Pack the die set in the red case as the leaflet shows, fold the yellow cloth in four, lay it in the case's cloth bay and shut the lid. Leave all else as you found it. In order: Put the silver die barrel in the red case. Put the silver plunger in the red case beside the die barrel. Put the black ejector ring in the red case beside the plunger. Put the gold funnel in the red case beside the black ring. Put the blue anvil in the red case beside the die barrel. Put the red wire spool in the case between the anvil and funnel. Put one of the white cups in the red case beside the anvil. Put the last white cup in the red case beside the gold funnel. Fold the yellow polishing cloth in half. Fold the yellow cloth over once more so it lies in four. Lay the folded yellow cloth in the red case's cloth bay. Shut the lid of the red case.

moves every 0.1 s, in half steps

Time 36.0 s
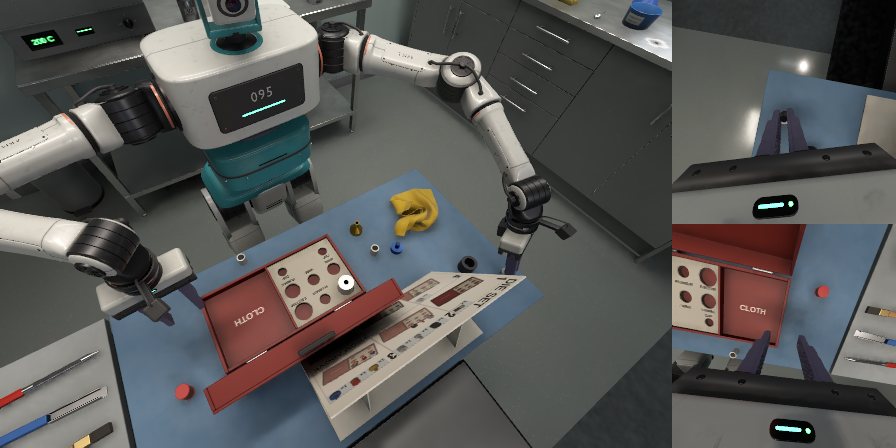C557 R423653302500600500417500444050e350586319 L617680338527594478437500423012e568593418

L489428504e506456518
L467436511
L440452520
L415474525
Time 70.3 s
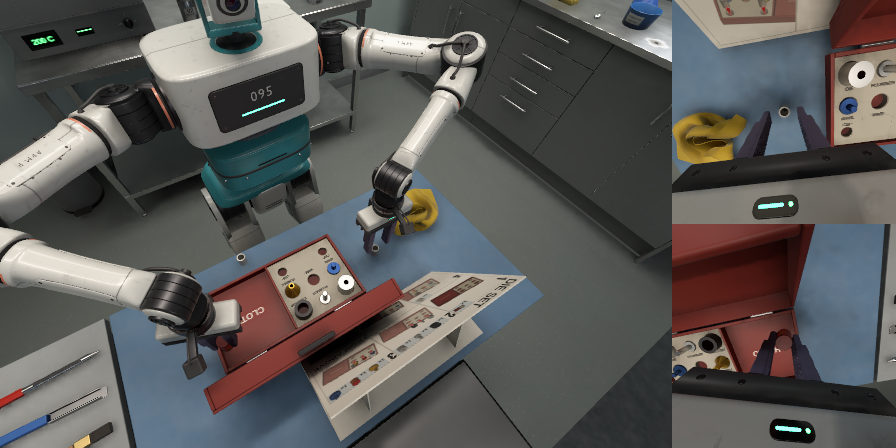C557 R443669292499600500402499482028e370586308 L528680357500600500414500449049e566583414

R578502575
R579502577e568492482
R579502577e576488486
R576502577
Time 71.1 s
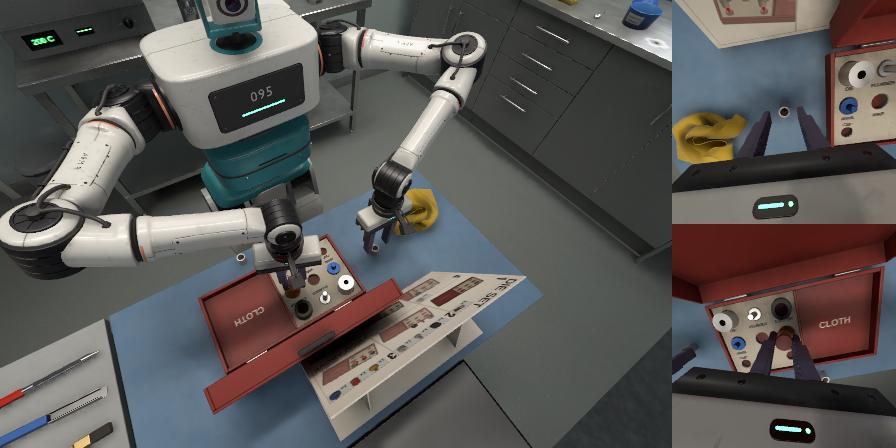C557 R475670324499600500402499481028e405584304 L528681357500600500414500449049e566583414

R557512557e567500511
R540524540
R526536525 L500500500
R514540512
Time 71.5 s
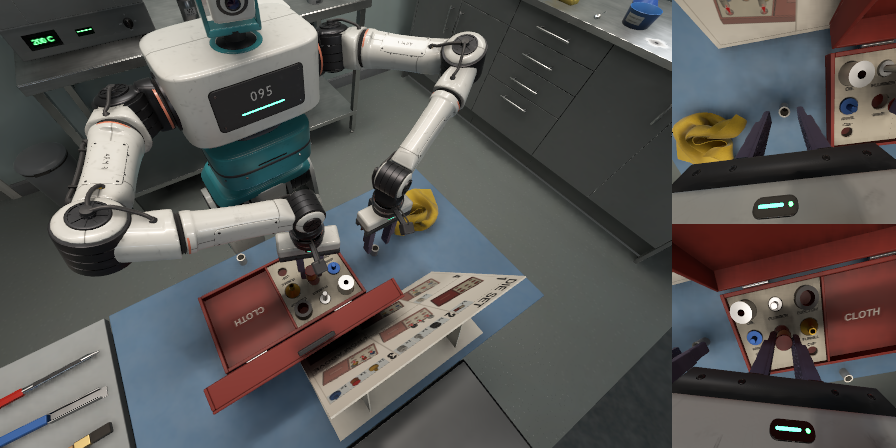C557 R485676334499600500402500482028e418586306 L528681357500600500414500449049e566583414

R505536504
R502524501
R500510500
hold
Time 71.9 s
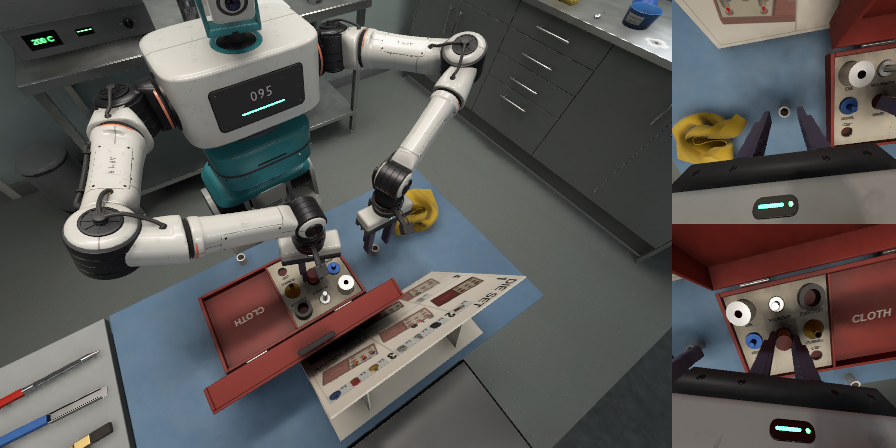C557 R485681334500600500402500481028e419589306 L528681357500600500414500449049e566583414

hold
R500500500
R500502500
R500504500
R500508500
R500510500
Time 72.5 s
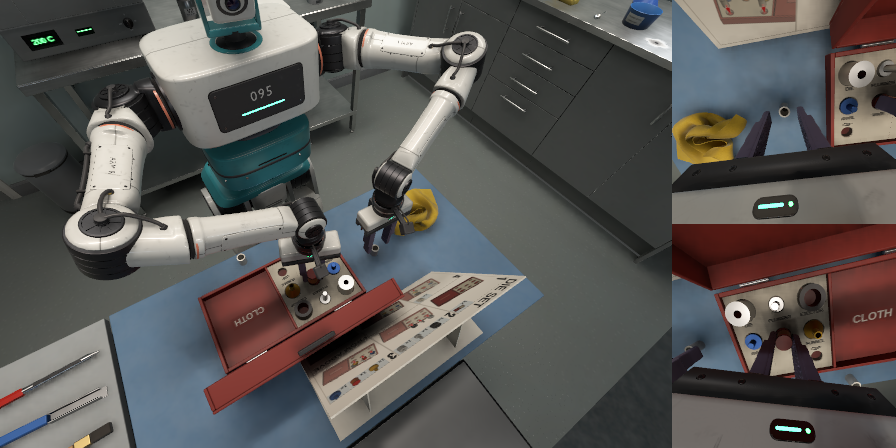C557 R485682334500600500402500481028e419590306 L528681357500600500414500449049e566583414

R500510500
R502510501
R500512500
R500512500
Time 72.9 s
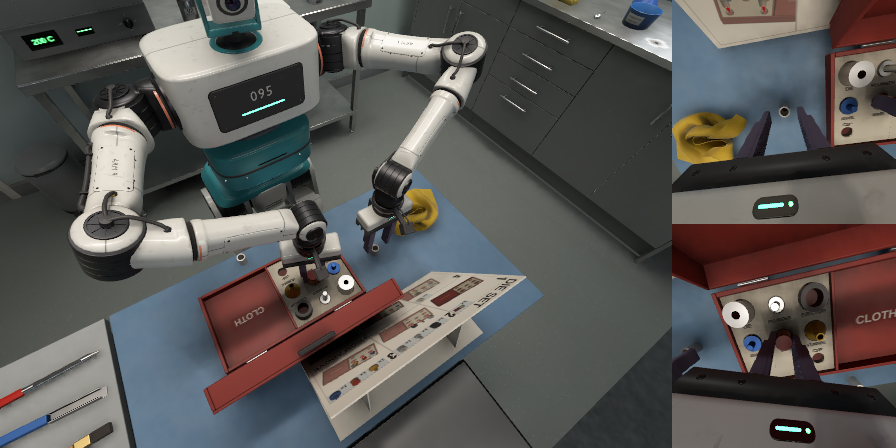C557 R485684334500600500402500482028e420591306 L528681357500600500414500449049e566583414

R500510500
R500506500
hold
R500502500
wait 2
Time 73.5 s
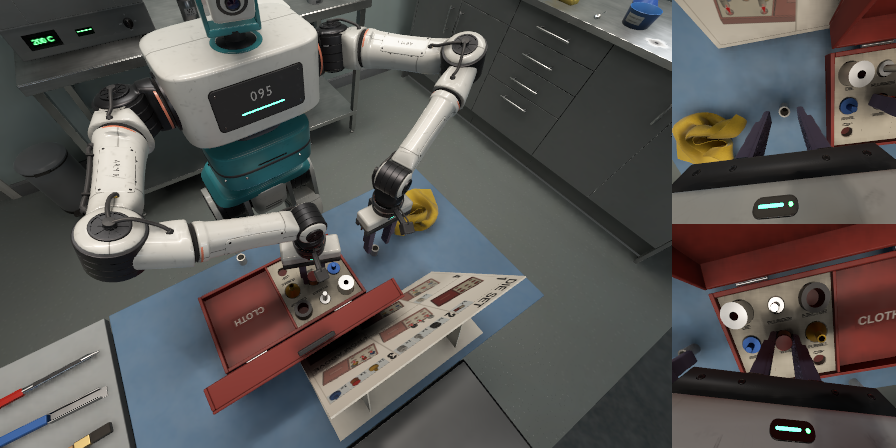C557 R485686334500600500402500481028e420592306 L528681357500600500414500449049e566583414

R500502500500500500511 L498514499
L498528499
L500532497
R500498500 L498528496500500500460
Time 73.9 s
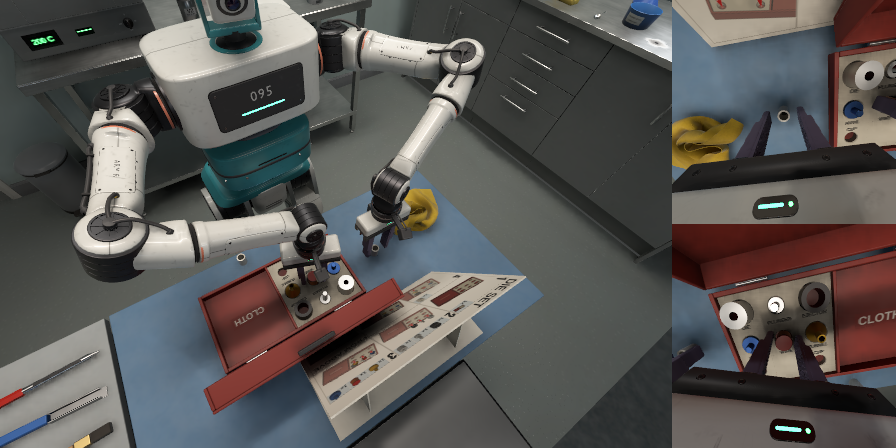C557 R485686334500600500402500481039e420592306 L528685357500600500414500449049e565586413

R500484500 L498518499500500500460
R497464500 L500506500500500500460
R489446504
R478438504502498501500
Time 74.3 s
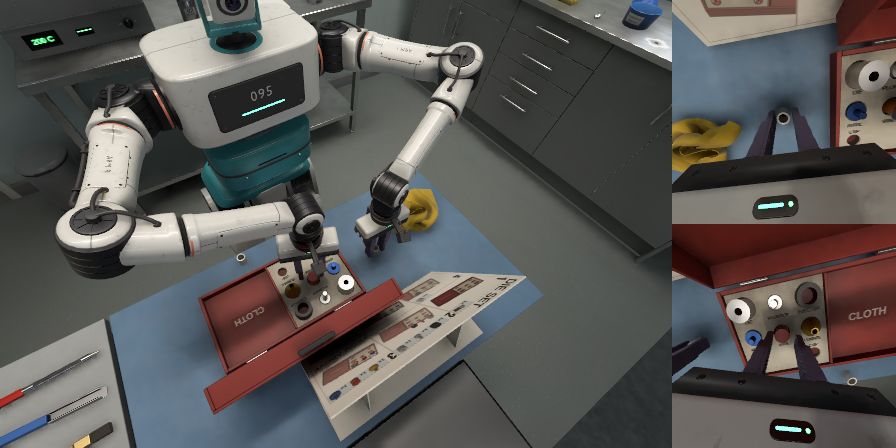C557 R484679334500600500402500481039e418588306 L528688356500600500414500449030e565587412

R464454511509494502500 L500500500500500500470
R450478518518488507510 L498496499
R429498524525484511500 L497484500
R415508527526482512500e440514490 L492470501
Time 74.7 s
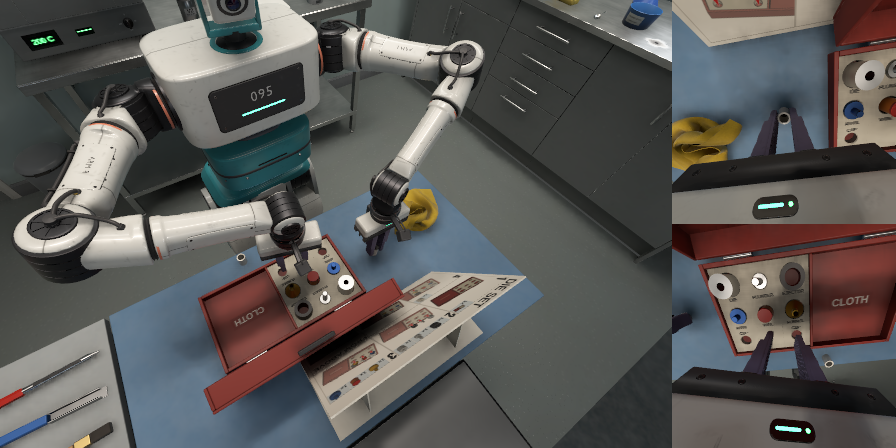C557 R471673339494599514404498472039e408587304 L527685356500600500414500449022e565586412

R409510529528482511500e437514493 L470462498
R406510529528482511500 L445462500
R404510528528480511500 L423472497
R407510528526480512500 L409484498
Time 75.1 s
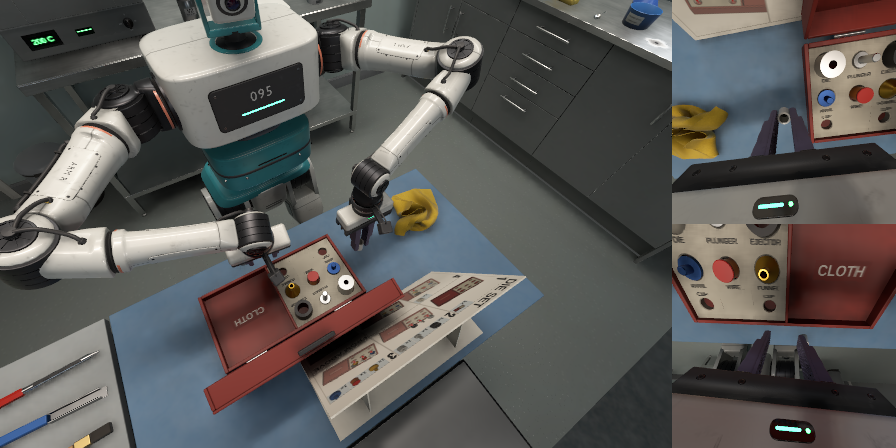C557 R452675344485594530409499459049e393591303 L516679356500600500414500449022e562582408

R414508526525482511500 L403486496
R422510523523484510500 L405490497e455488445
R447516515515490507500 L419496499
R475520507 L438504499
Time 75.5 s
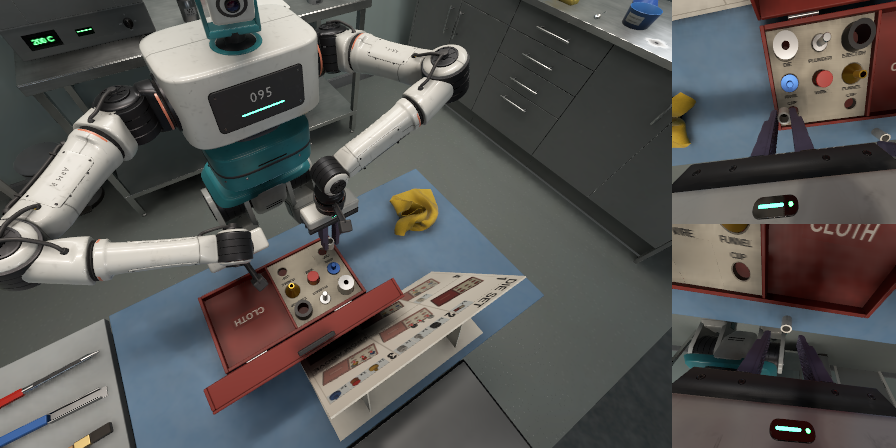C557 R436678349475587543414500449049e383596304 L494677355501600500414501449022e552580396

R492514503 L462516499
R497508500 L483524498
R501502498500500500500 L494520500
L500510500
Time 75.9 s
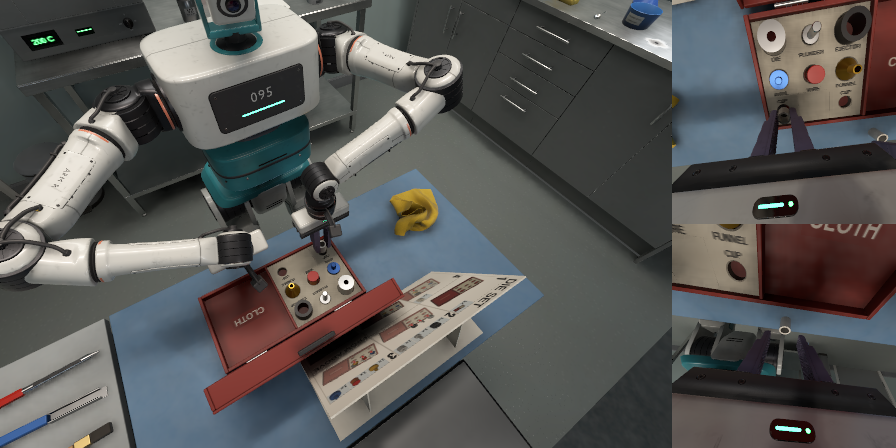C557 R435679349475587543414500449049e383597304 L491681355500600500414500449022e549583392

R500500500
hold
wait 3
L502502501
L503506503
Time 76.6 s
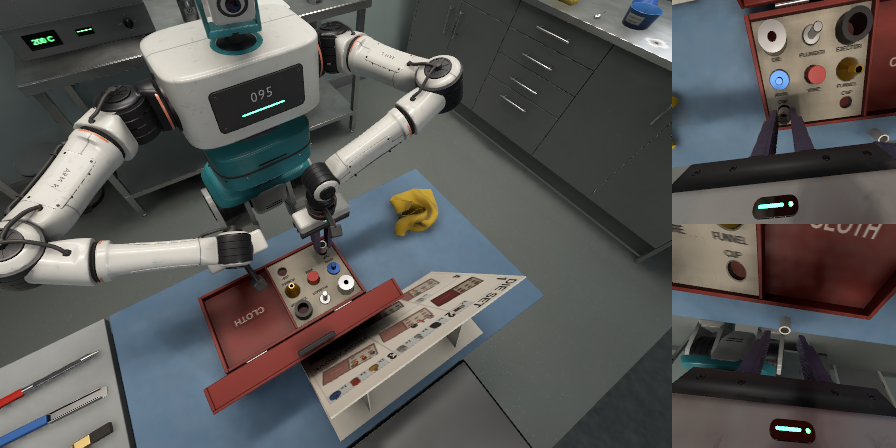C557 R435679349475587543414500449049e383597304 L491681355500600500414500449022e549583392

L502508501
L500510500
L500510500
L500510500
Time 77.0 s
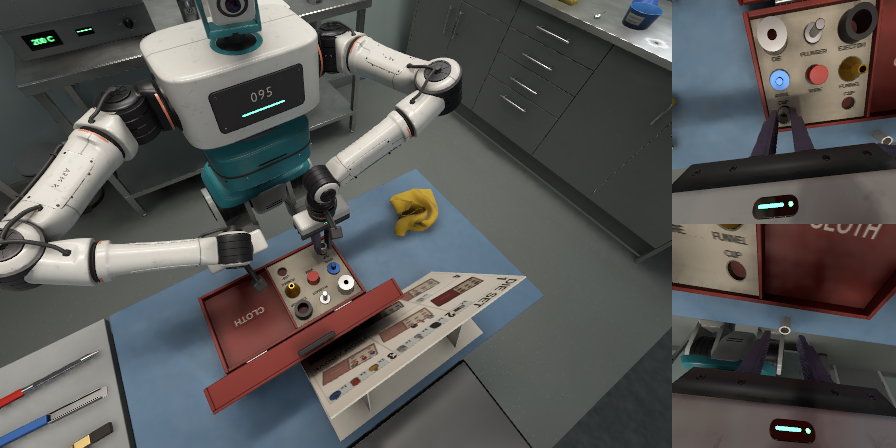C557 R435679349475587543414500449049e383597304 L491683355500600500414500449022e549584392

L500512500
L502514501
L500512503
L500508503
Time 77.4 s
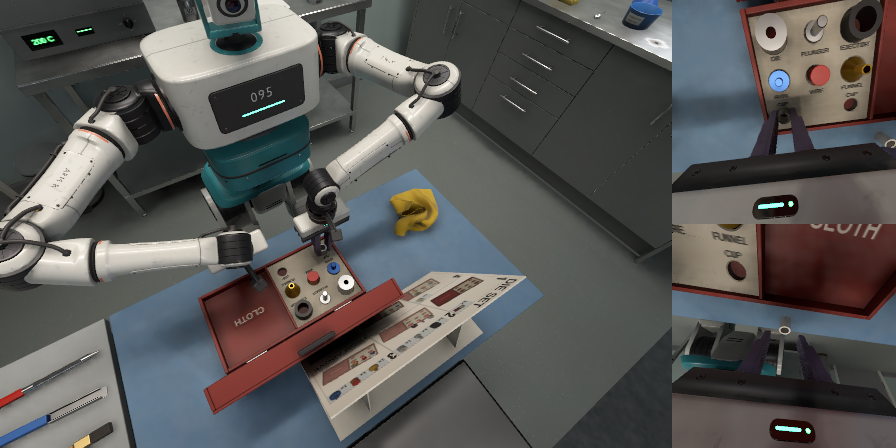C557 R435679349475587543414500449049e383597304 L491685355500600500414500449022e549586391

hold
hold
R502514501e508502499 L502502501500500500511
R502528501e511508499
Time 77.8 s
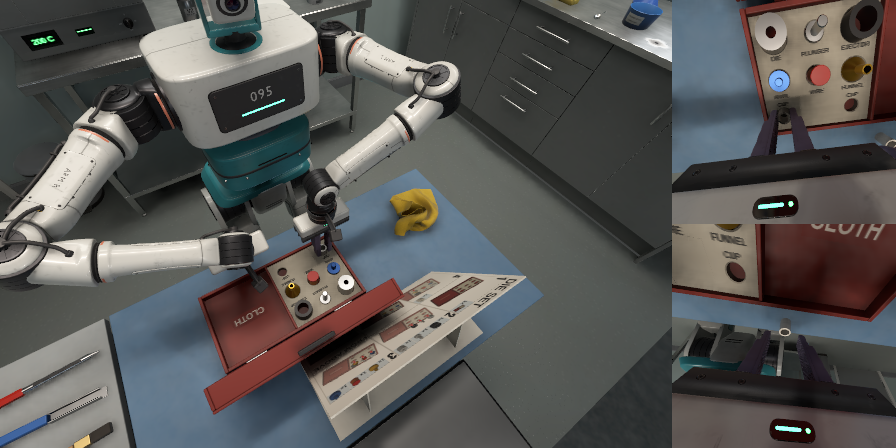C557 R435681350474587543414500449049e384597304 L491686355500600499414500449022e549586391

R500532503e508512499
R499530502500500500460 L502498501
R500516500500500500460 L502480501
R500504500500500500460 L507462504
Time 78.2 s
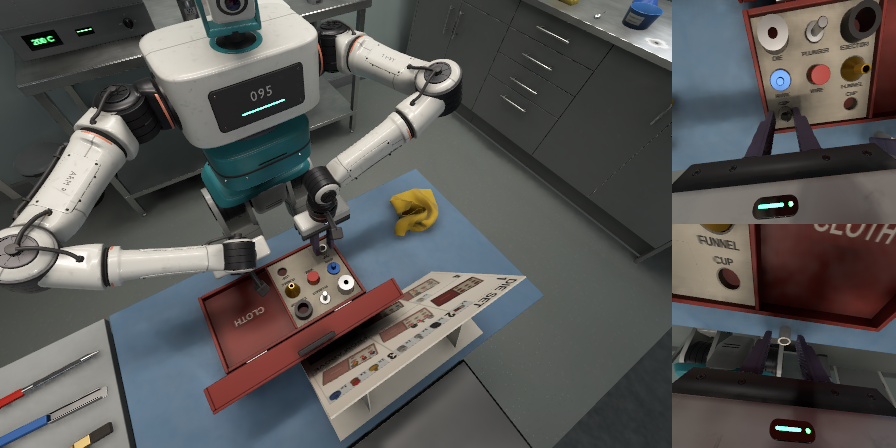C557 R435686350474587543414500449035e385599304 L492683356500600500414500449033e549585392

R500500500500500500460 L527452515
R500500500500500500476 L547448528500500500518
L568454538500498500500
R500498500 L583464545
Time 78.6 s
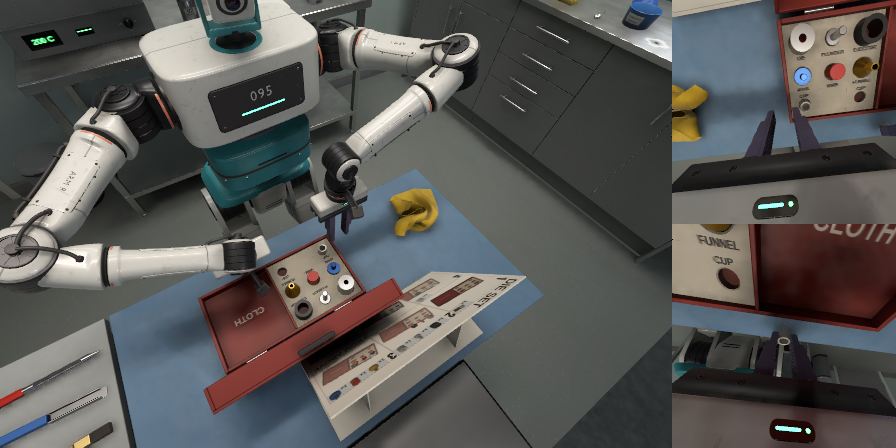C557 R435686350474587543414500449022e385599304 L504673362500600499415499448033e558578403

R500486500 L587470549
R504468498 L587470549503498500500e542486595
R514452496 L586470548e536486600
R526446491 L587470549501498498500e529494601
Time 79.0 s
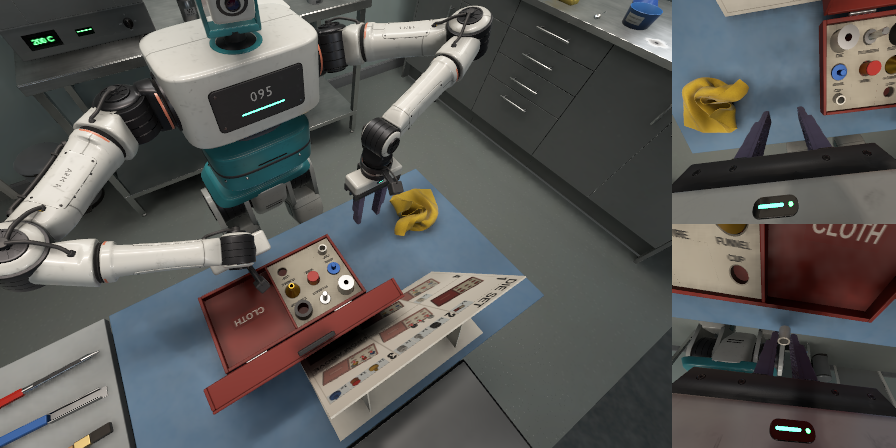C557 R437678349475587543414500449022e385597304 L523666373500600500415499447051e568575425

R551460484 L587470549e523500605
R572478475 L588470547501498498500e516504604
R583492471 L588470547e509510600
R586500471 L586470548501498498500e501514591
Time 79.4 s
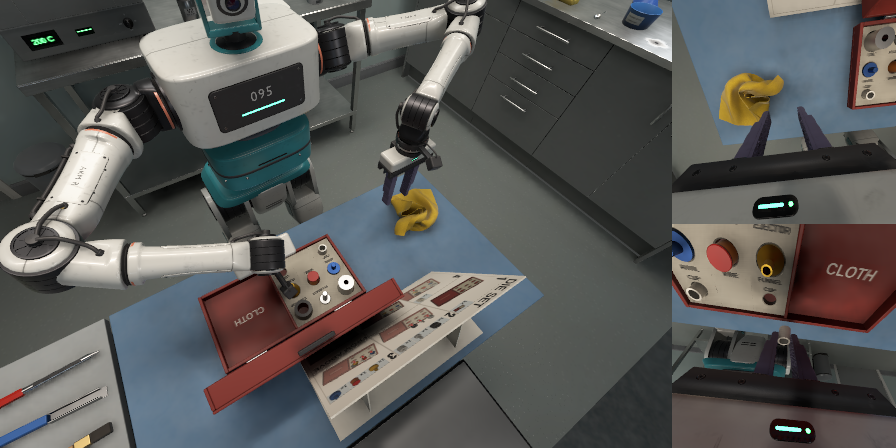C557 R451674344474586543414500449022e397595303 L540660382500600499416499446051e572577449

R573508476 L586470548501496498500e496518587
R557514480 L585472545e493520576
R532522488 L566478536
R512526495 L543484524
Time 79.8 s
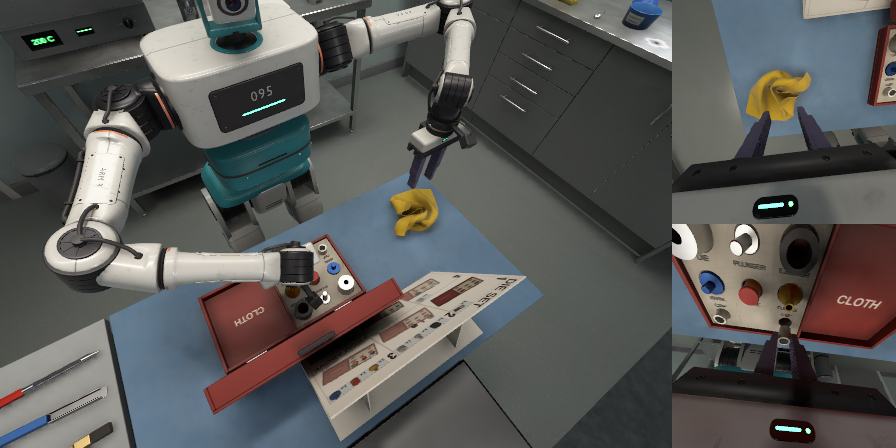C557 R464677340474586543414500449022e409597304 L558653393499600499417499445051e571581466

R504520498 L522492511
R501510498 L509498502501498498500
R500504500
hold
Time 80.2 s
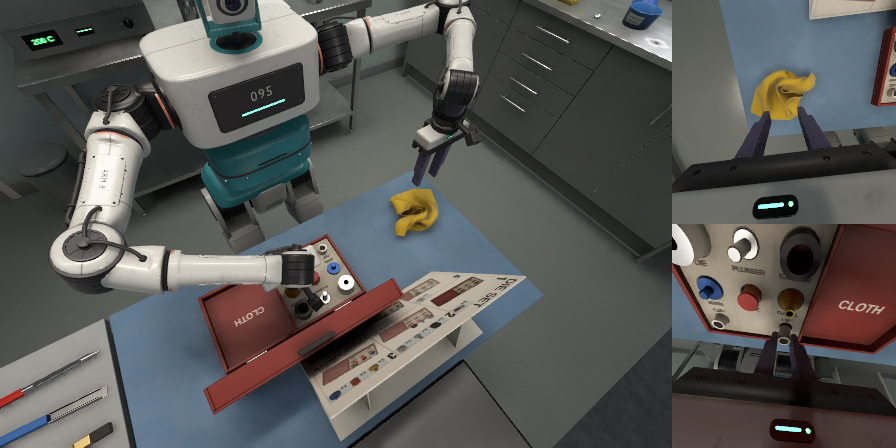C557 R464679340474587543414500449022e410598304 L560653393500600500417500444051e571582468

hold
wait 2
R497502500
R497504500
R499508502
